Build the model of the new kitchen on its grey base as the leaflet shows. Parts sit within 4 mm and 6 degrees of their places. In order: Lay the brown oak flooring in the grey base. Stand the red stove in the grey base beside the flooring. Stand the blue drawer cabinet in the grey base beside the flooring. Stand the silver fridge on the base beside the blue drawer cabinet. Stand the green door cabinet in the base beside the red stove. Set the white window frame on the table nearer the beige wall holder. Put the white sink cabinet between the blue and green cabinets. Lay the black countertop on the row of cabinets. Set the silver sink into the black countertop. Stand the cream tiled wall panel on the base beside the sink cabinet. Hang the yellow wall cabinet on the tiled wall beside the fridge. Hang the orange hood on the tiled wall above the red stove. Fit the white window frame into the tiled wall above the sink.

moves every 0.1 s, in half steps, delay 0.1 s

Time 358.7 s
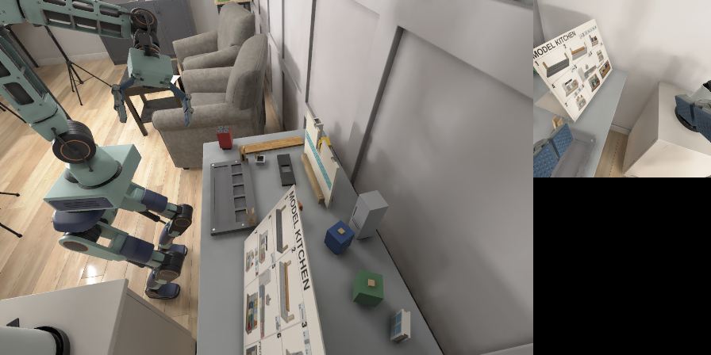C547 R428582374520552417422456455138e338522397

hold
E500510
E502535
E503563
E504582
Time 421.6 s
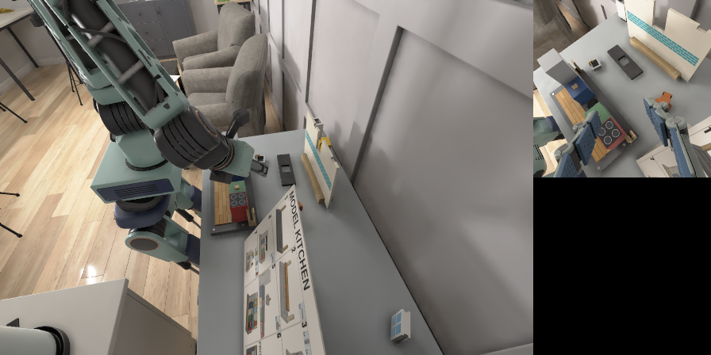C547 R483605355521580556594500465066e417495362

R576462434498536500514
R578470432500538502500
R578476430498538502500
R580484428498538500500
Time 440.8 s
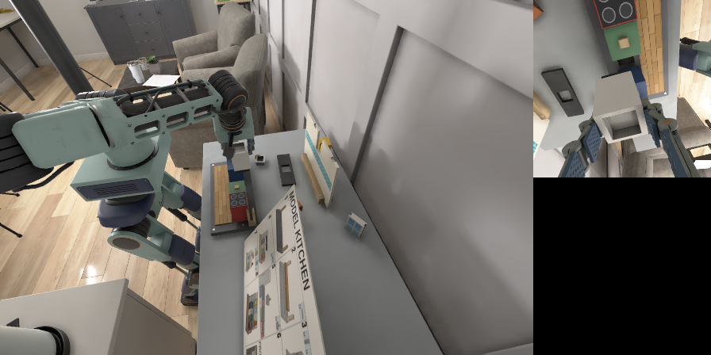C547 R469623392494591541401500484053e409546308

B487504496
R504500500500498502500
hold
hold
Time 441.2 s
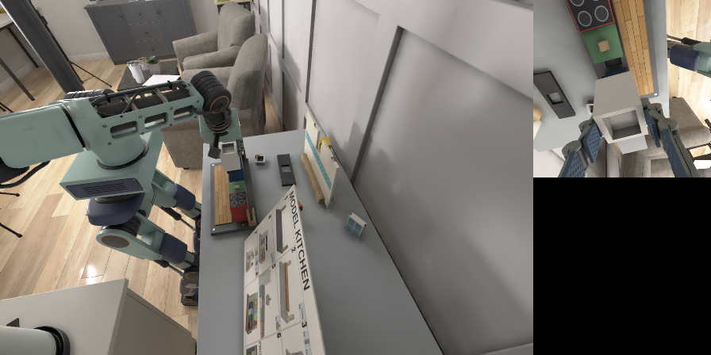C547 R463623392493591541401500484053e400546308

R498500500
hold
hold
hold
R502514500
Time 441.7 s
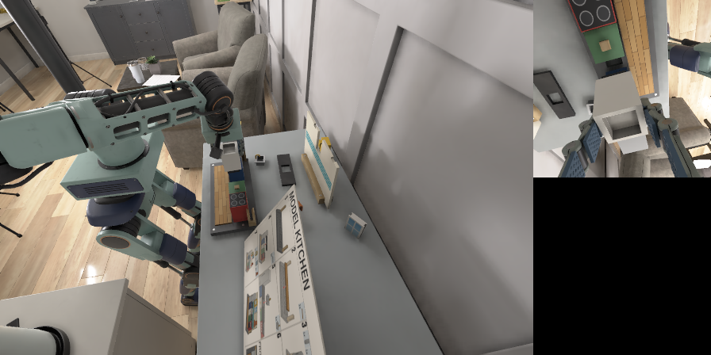C547 R464623392493591541401500484053e401547308

R504530502
R502540502
R500542500
R500534500
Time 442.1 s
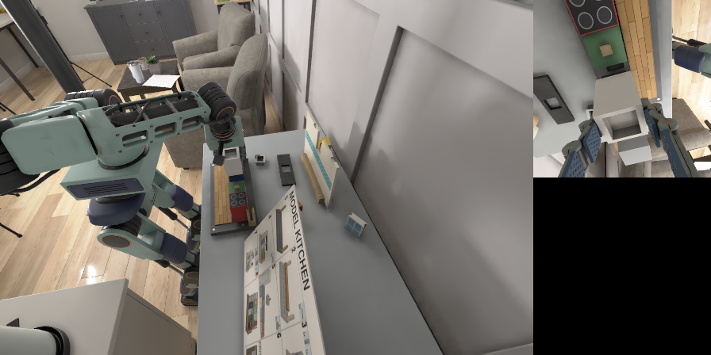C547 R464630392493591541401500484053e403548308

R500524500498500500500
R500518500
R500514500
R500512500
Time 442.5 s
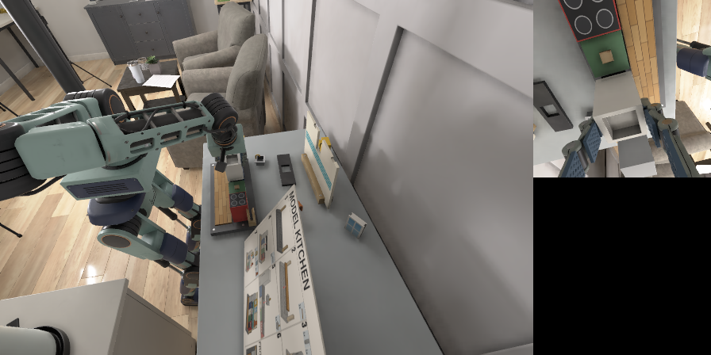C547 R464635392493591541401500484053e405550308

R500512500
R500508500
hold
hold
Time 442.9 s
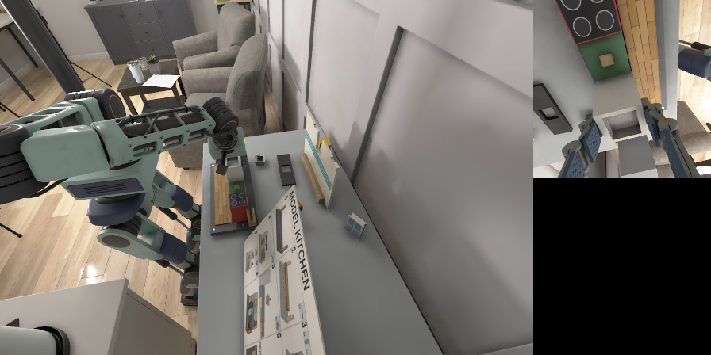C547 R464638392493591541401499484053e405551308

R500516500e504514496
R500534500
R500546500
R500550500
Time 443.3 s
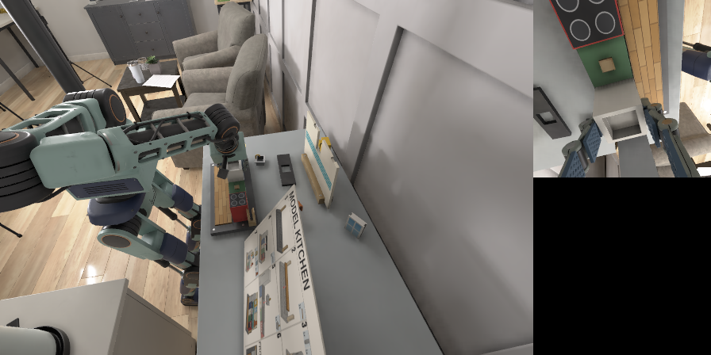C547 R464643392493591541401500484053e406553307

R500542498
R500532498
R500526500
R500522500
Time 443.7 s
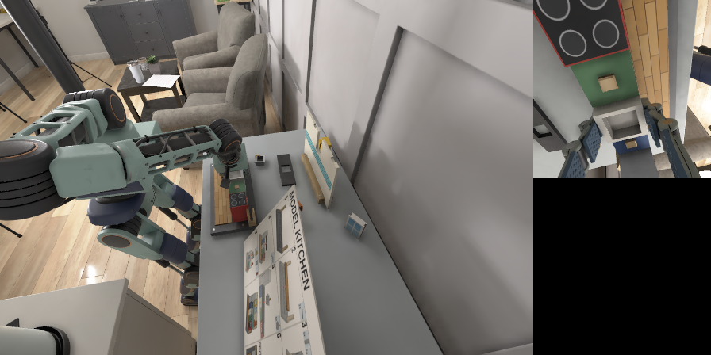C547 R464652392493591541401500484053e409557307

R500512500
hold
hold
R500500500500502500513
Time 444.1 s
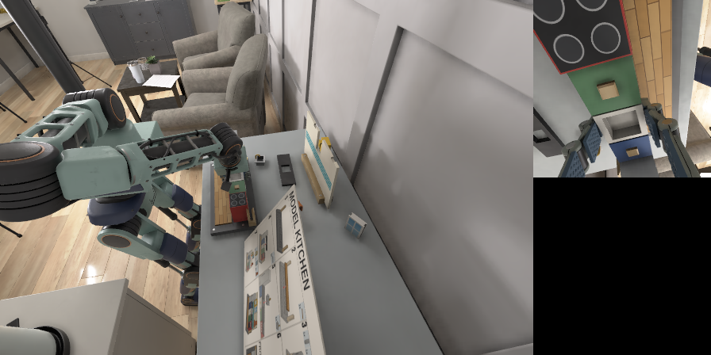C547 R464654392493591541401500484053e410558307

Re496508496
R500500498500500500500
hold
R500498500
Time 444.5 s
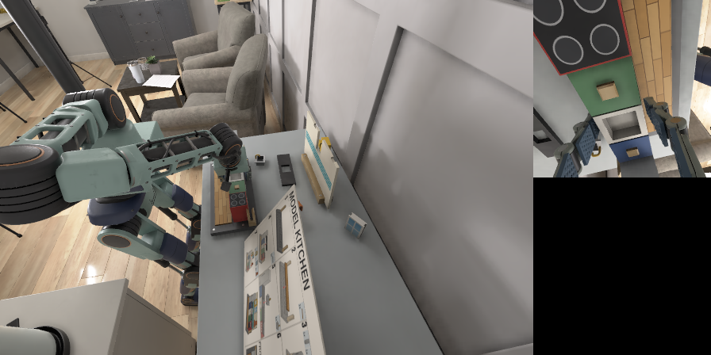C547 R464654392493591541401500484066e410559306

R500484498
R502466494
R508438498496500498500
R516420505490500498500
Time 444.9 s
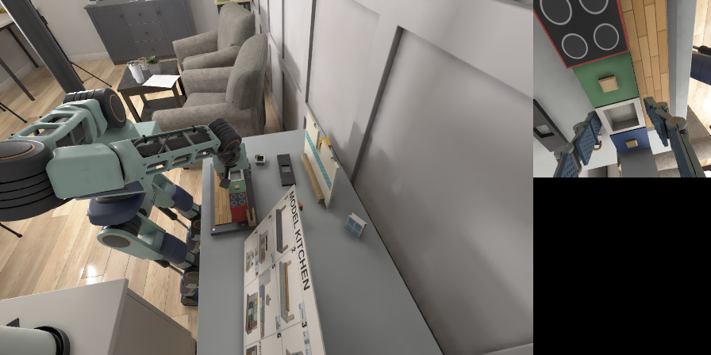C547 R464649391493591540401500485066e408557306

R533432525478500499500e548426546
R554452540468502497500e589420574
R566472551464502496500e606424596
R568486553464502494514e607438606
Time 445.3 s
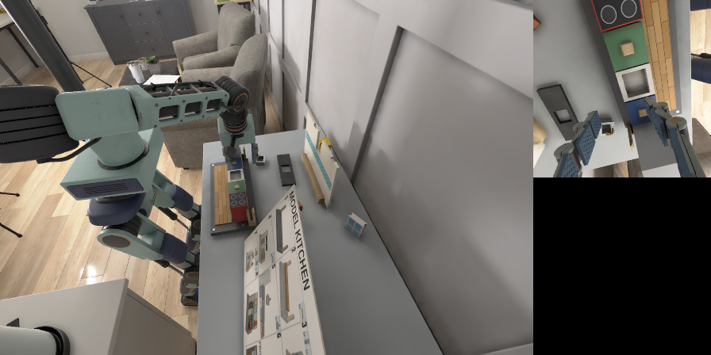C547 R473635397496597523401499486066e418542317

R570496553464502494500e603456616
R570502551464504494500e597474620
R570510551464504494500
R568518551464502494500
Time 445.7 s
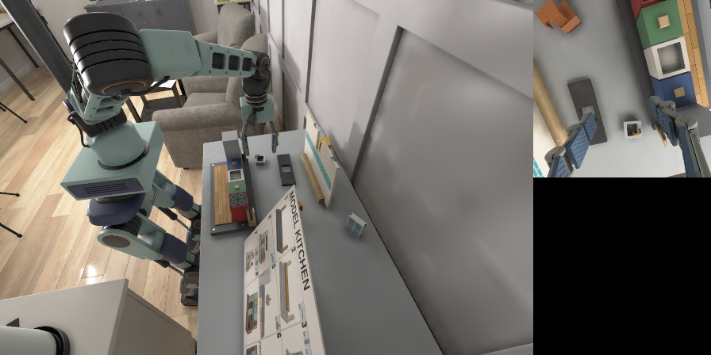C547 R489635409500600495401499488080e441532342

R564530549464502494500
R562540545464502494500e573546625
R554554538464502496500
R541568530464500496500
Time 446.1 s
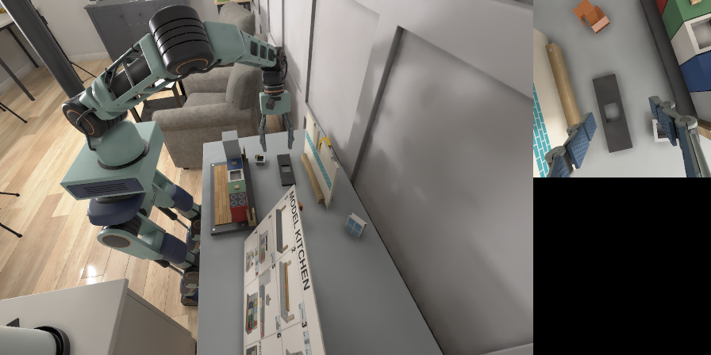C547 R503642419502595467400499490080e459537370

R529576521464500496500
R516576511468502495500e530576591
R508562502480500497500
R502544498490500498500
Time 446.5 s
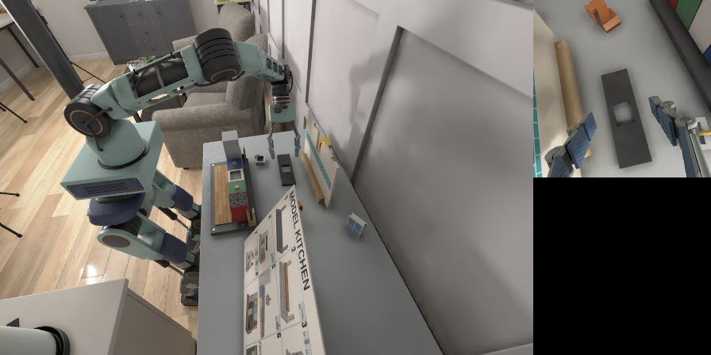C547 R509657423504583445400499492080e468553394

R500522498496500498500
R498508500
hold
hold
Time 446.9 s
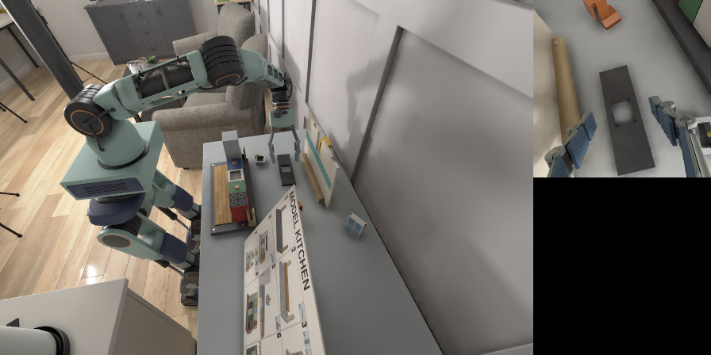C547 R509661423504581442400500492080e469558399

R502506494
R502514490
R501524488500498500500
R502530490
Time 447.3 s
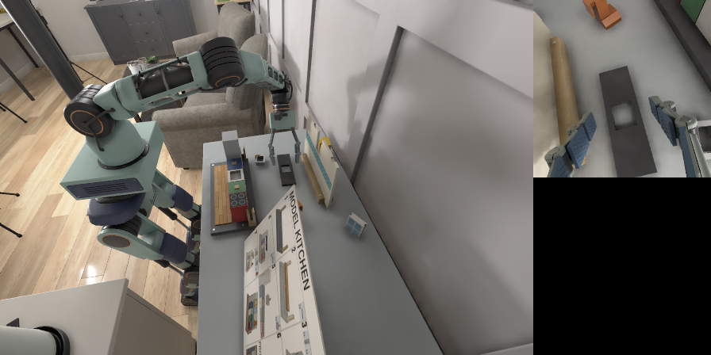C547 R509663421505581442400500492080e469558398

R502526492
R502518494
R500510498
hold
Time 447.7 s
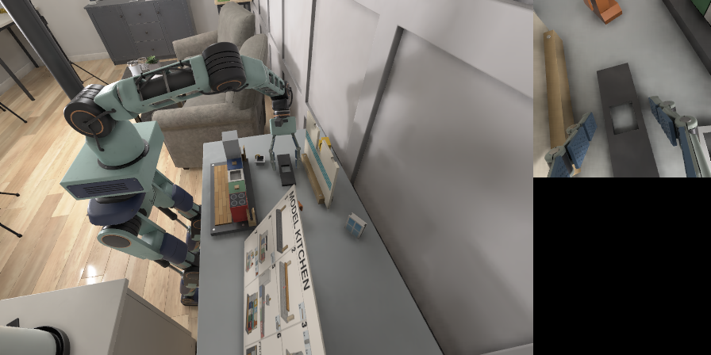C547 R510668420505581442400500491080e470561398

hold
R500498500500500500460
R500498500500500500460
R500500500500500500460
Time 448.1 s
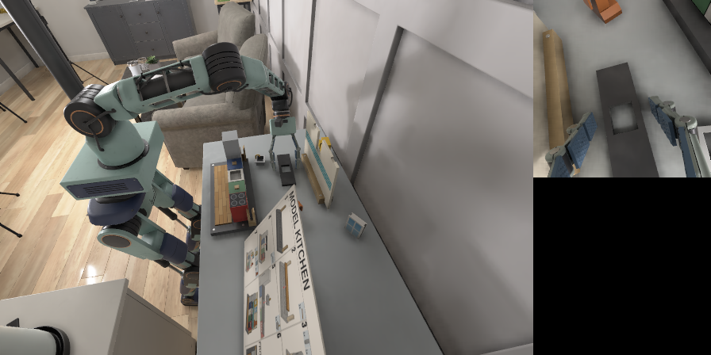C547 R510668420505581442400500491076e470561398

R500500500500500500460
R500500500500500500460
R500500500500500500490
R500498500500500500490
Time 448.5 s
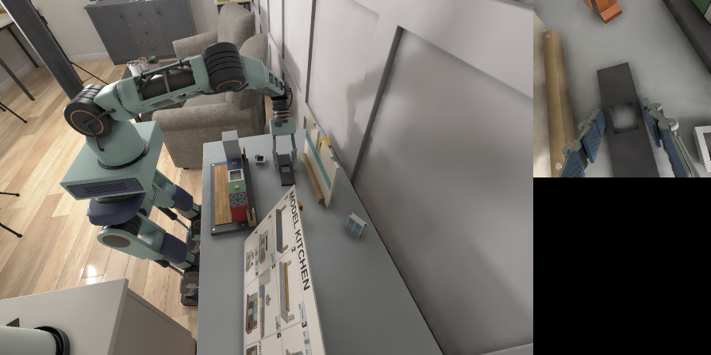C547 R510668420505581442400500491053e470561398

R500486500500500500490
R500466498e496480488
R497438488e491460474
R493414474500498500500e483436465
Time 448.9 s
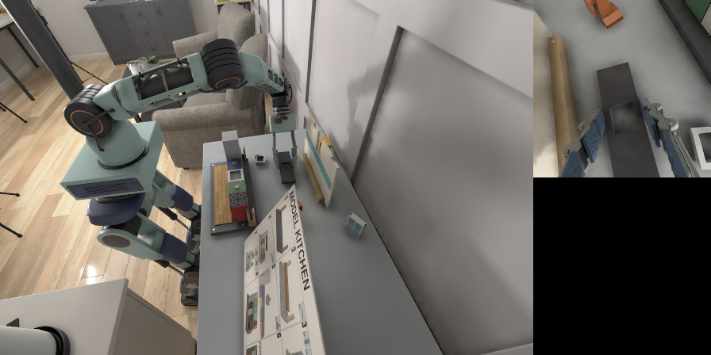C547 R509663420505582442400500491053e469559397

R484410457e476426451
R474416441498498500500e470426441
R459432430498498502500
R443448426498498502500
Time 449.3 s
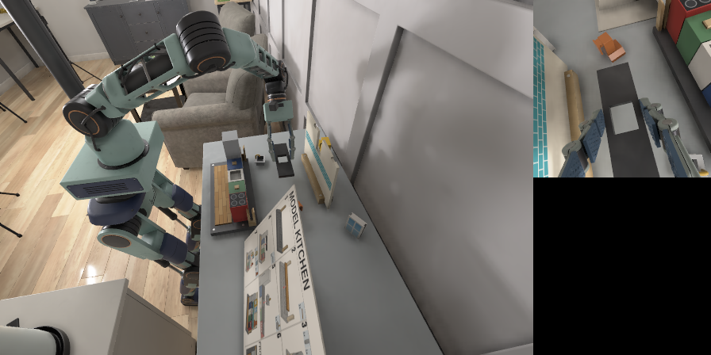C547 R505644409507582443401501489053e464543386

R429464429498498502500
R415476435498498502500e450442448
R406486448498498502500e452450458
R398494462500498502500e457456472
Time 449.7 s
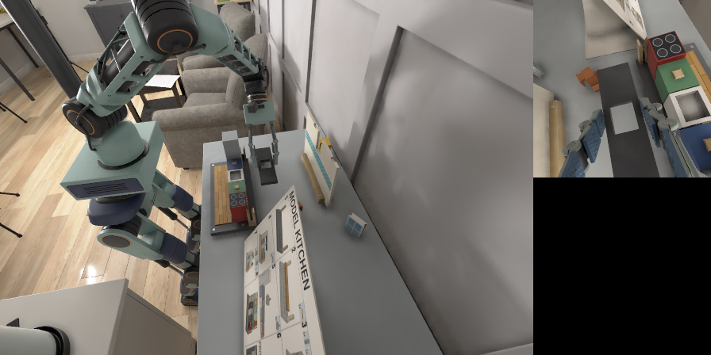C547 R488637394509581442401501486053e453528373

R399504480500498502500e469468487
R406512494e482480501
R432518503e498496508
R460518506500500502500e506506510
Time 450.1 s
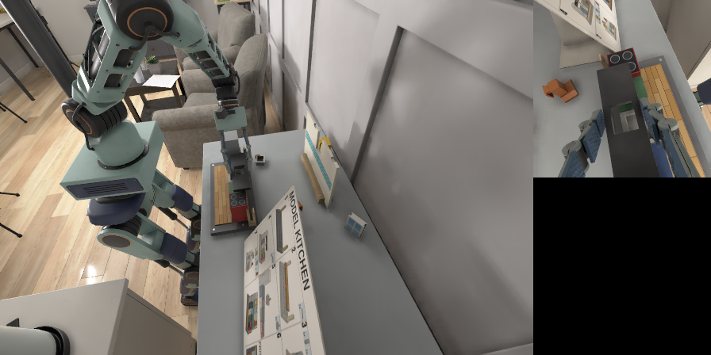C547 R467638390510581443401501484053e446520369

R482512505
hold
hold
hold
hold
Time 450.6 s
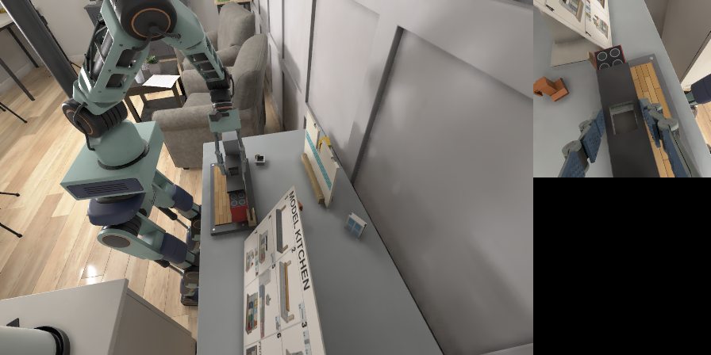C547 R464640391509581443401500484053e446520370

hold
R502502502
hold
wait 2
R502500506
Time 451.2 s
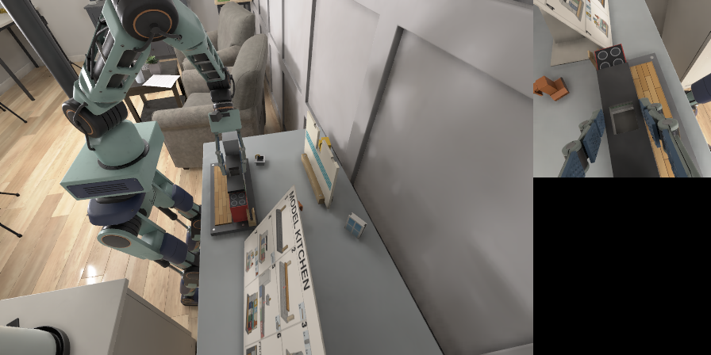C547 R464640391509581443401500484053e447521371

R503502512
R500504508
R500508502
R500516500500500500500
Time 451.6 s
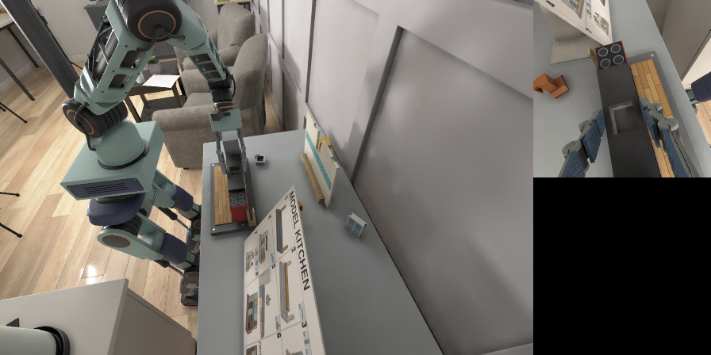C547 R464641393509581443401500484053e448521372

R500522502
R500516500
hold
hold
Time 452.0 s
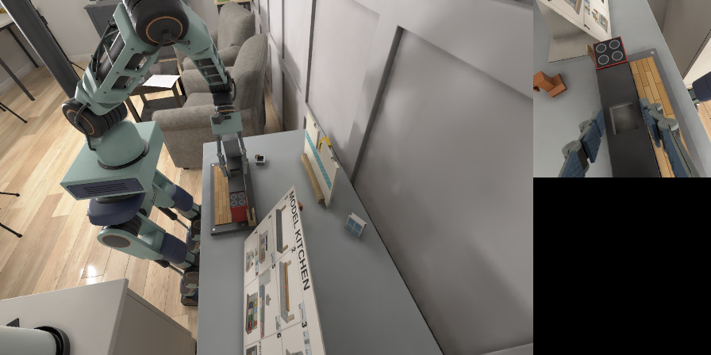C547 R465644393509581442401500484053e450524373

R500504500500500500513
hold
hold
hold
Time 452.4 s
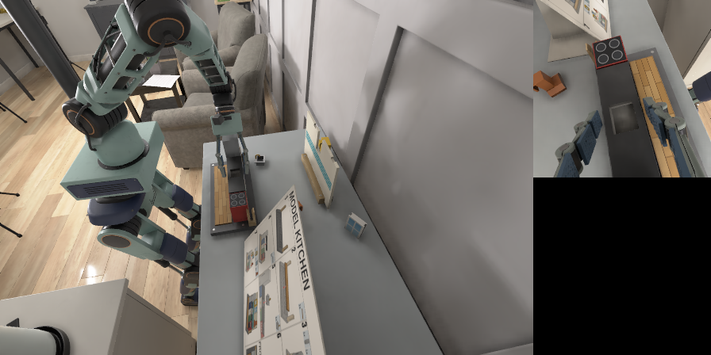C547 R465644393509581442401500484066e450524373

R502492502
R504478508502498500500
R515470513506490502500e479480485
R531474517510476504500e475480475
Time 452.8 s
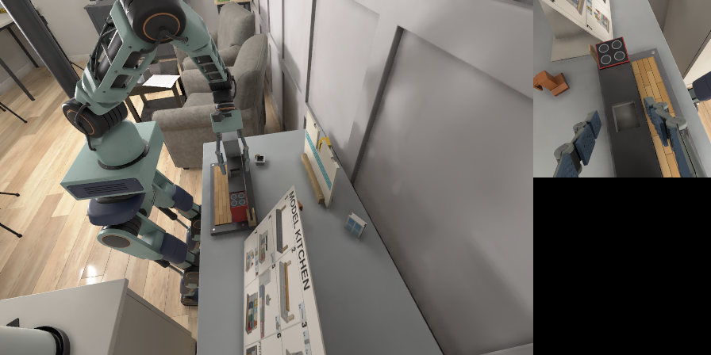C547 R465641394510582443402500483066e449522373

R543484520514468503500e475484469
R543490524514466503500e479490469
R541494526514466505500
R539498528514466507500
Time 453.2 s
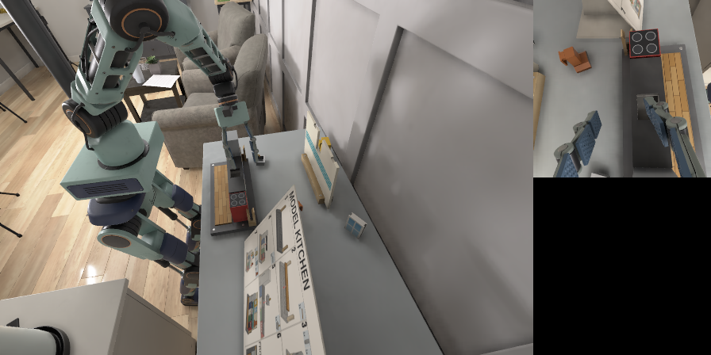C547 R474638399519587455408499460066e444519367

R535500533514466507465
R530502537514464507500
R526504539514466507500
R522506541512466509500e509522474
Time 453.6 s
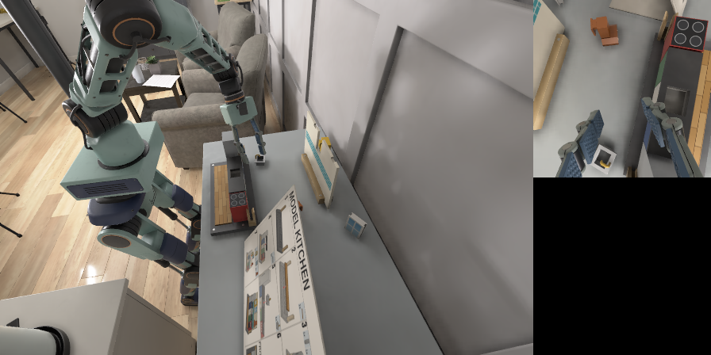C547 R481638406523593470422499437054e442520361

R518506543512466511500e515528475
R512508544510466512500e515526481
R506510544510466512500e517528487
R502514546510466512500e520532489
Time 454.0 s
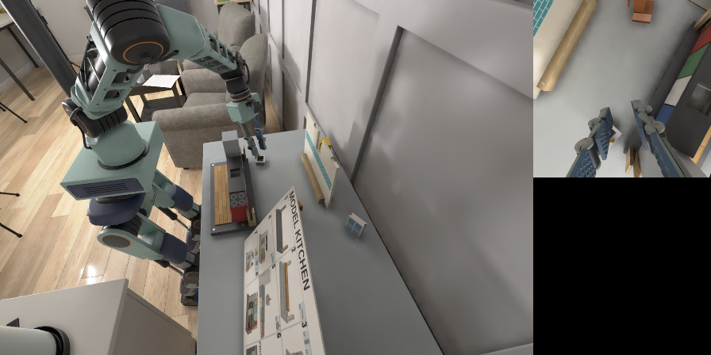C547 R485639416520597484441499419031e445526356

R498516544508466512500e524534493
R492518542507466514500e526538495
R490522540507466516500
R490526536507466516500
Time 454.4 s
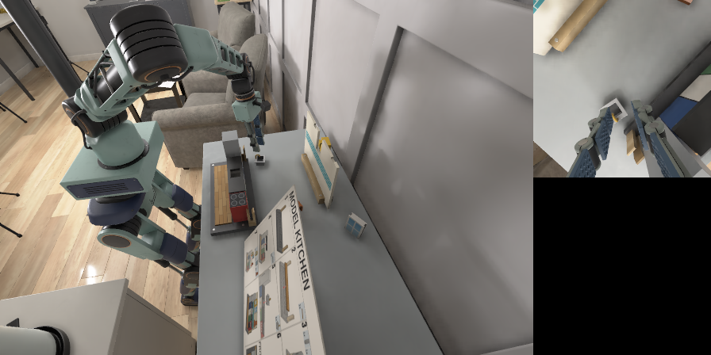C547 R484643424514599493461499408031e450533355

R489530530505466514500
R489534522503468514500
R491534514503474512500
R494528506502484508500
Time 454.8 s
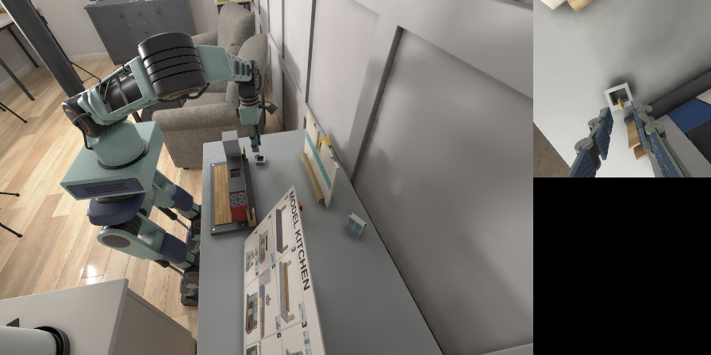C547 R482650431502600499488499401031e456542356

R496518504502490504500
R498508502
hold
hold
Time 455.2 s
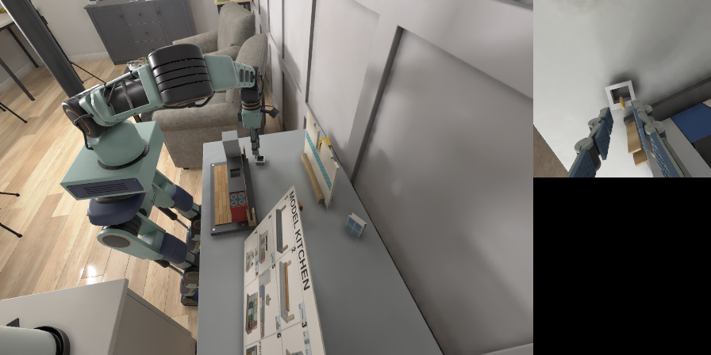C547 R481654432500600500495500400031e459546356

hold
R502512498
R502524498
R500536500e512526503
R500542500e512528503
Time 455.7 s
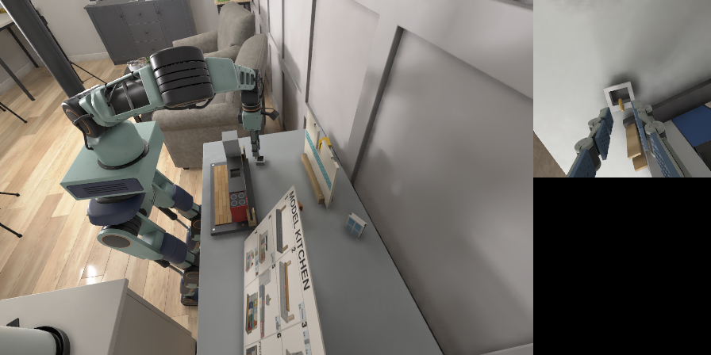C547 R481656432500600500495500400031e459548356

R500536498e510522506
R500522500500502498469e506512504
R500510500
R500504500
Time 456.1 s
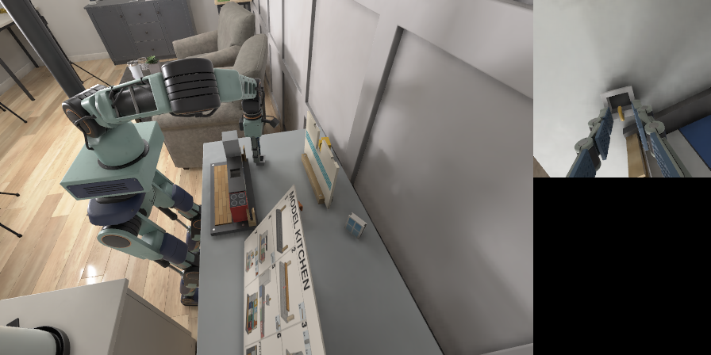C547 R481664432500600499494499400029e461552357

hold
hold
hold
R500496500
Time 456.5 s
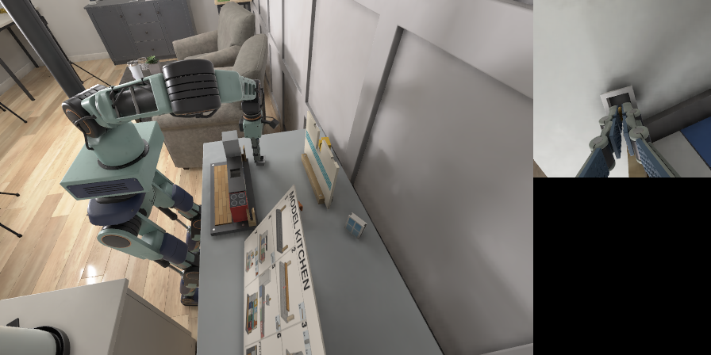C547 R481664432500600499494499400004e461553357

R500484500500504500500
R500468500500510500500
R502458498500522500500
R502458496500534502500
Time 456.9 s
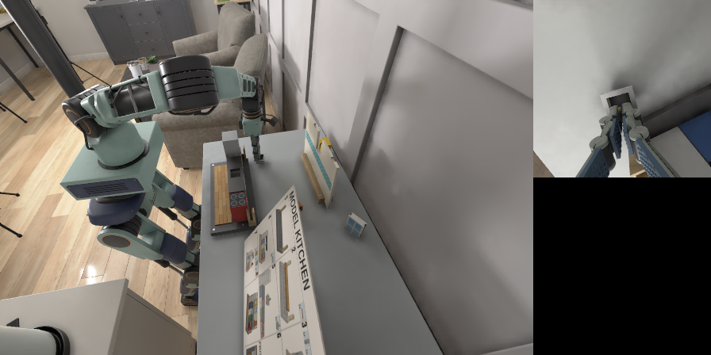C547 R481661432500600500490500400004e460550357

R502462494500540502500
R504468494500542500500e488478495
R506470494500542500500
R506472492500542500500
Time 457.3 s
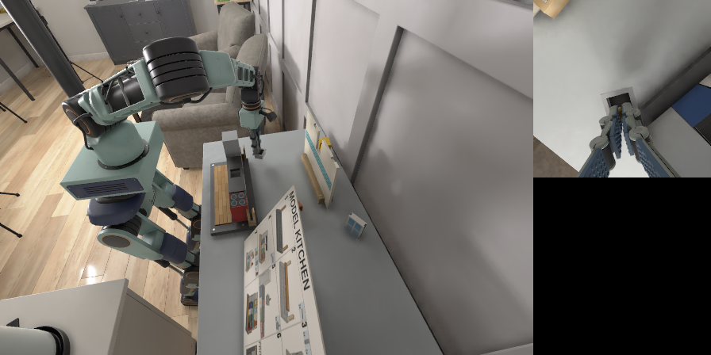C547 R482652431500600500462500407004e457544356

R506472490500540502500
R505472488500540502500
R507472486500540500500e482478493
R507474486500540500500e482480493
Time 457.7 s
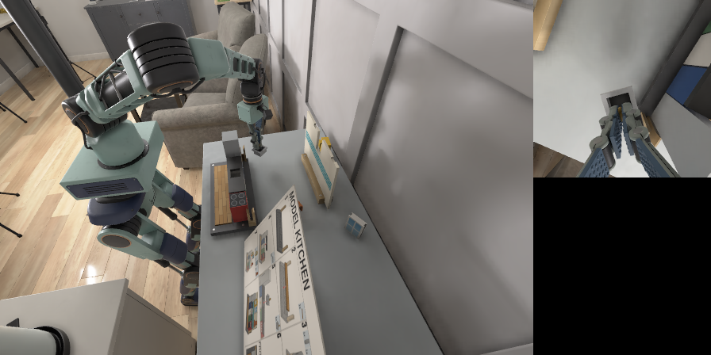C547 R483646428500600500435500424004e454538355

R507476484500540500500e482478495
R507476482500542500500e482476495
R507478480498542500500e482478493
R507480478498540500500
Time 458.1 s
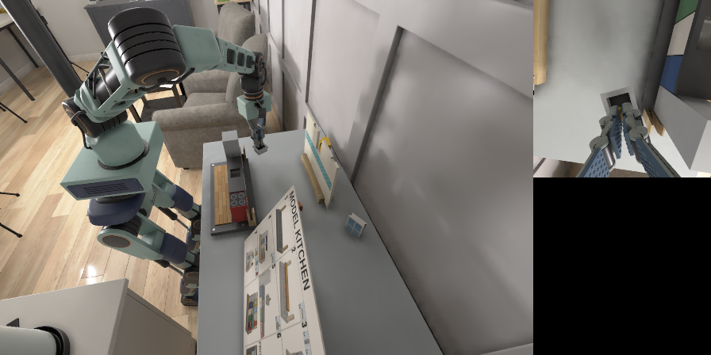C547 R485640425500600500415500448004e449533353

R505480478500540500500
R503482476500542500500
R503484474500540500500
R503486472500540502500
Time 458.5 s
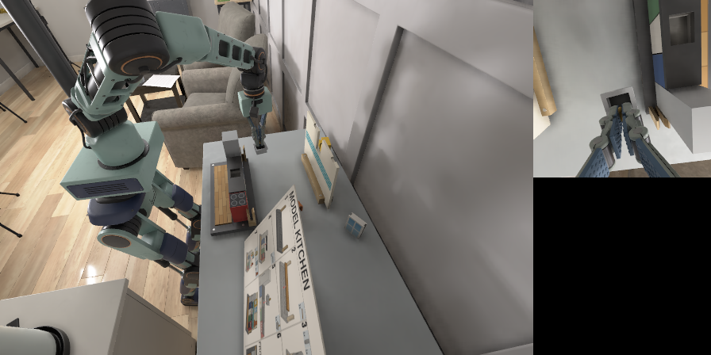C547 R486636420501600500403500477004e444528352

R499486472500540502500
R497488472500540500500e476480491
R495490472500540500500e476482491
R495490470500542500500e474478495
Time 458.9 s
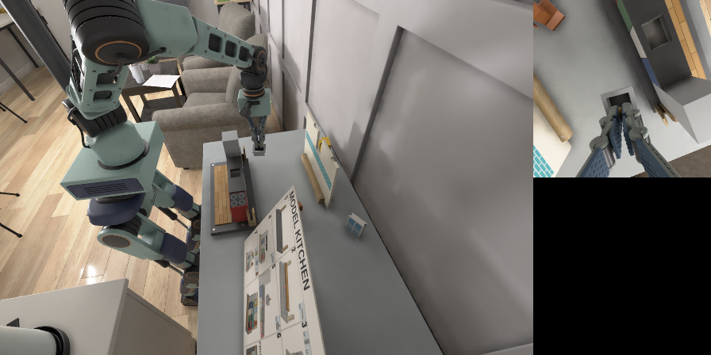C547 R485633414500600500400500508004e439523350

R493492470500542500500e472478497
R491494472498540500500e472478499
R489496472498540500500e472478501
R485496473500540500500
